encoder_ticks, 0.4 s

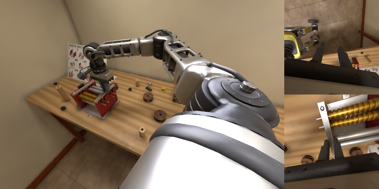R joints 97 48 -101 86 -85 84 113, 504 -270 986, 0 0 -100, 97 25 0, 13. L joints 138 47 -98 98 -53 111 136, 360 215 1267, 0 0 -100, 98 -17 0, 37. Torso joints 446. Base. Head -52 42. Camera 91 -66 1326, 45 -59 -67, -79 -61 0
3150,2589,896,3023,1082,3006,3332,13,3617,2579,929,3163,1446,3313,3595,37,446,0,0,2048,1452,2527

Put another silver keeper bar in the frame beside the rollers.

3138,2589,893,3023,1075,2993,3333,0,3617,2579,929,3163,1446,3313,3595,37,446,0,0,2048,1453,2527
